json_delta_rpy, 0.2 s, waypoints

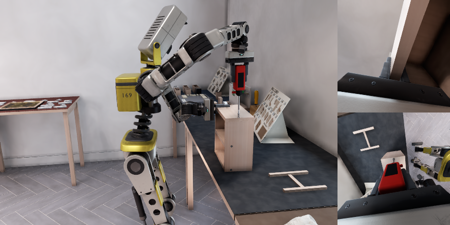R 437 -146 1234, 1 0 -100, -99 -16 -1, 42. L 419 59 1052, 100 8 0, 0 0 -100, 16. Base. Camera 192 -1452 1432, -5 97 -25, 100 4 -3

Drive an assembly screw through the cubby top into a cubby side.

{"right": {"position": {"x": 1.5, "y": -0.1, "z": -10.5}, "rotation": {"roll": 0.0, "pitch": 0.5, "yaw": -1.3}, "grip": 0.29}, "left": {"position": {"x": -1.1, "y": -0.2, "z": -3.0}, "rotation": {"roll": -0.1, "pitch": 0.0, "yaw": 0.4}, "grip": 0.00}, "base": {"forward": -0.3, "left": 0.0, "turn_left": 0.0}}
